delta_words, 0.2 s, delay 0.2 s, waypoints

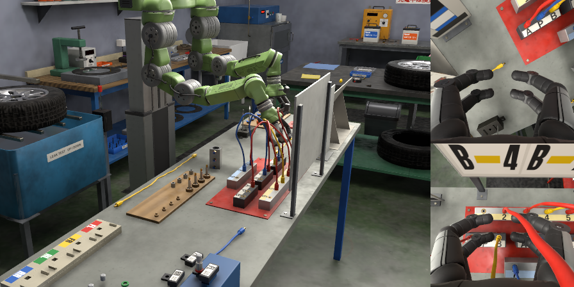R 274 583 1645, 49 84 -23, -42 0 -91, 27, tips 18 -21 130, 18 22 131, -18 21 131, -18 -22 131. L 272 554 1899, 10 98 -16, -85 0 -52, 27, tips 18 22 130, 18 -22 130, -18 -22 130, -18 22 130. Base. Camera 720, 0 34 94, 100 -1 0

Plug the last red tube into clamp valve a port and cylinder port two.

R up 6 near 1 ccw 1 open 1t500499500i500500500m500500499r500500499 L right 0 tipaway 0 open 1t500501500i500500500m500500500r500500500 B500500500
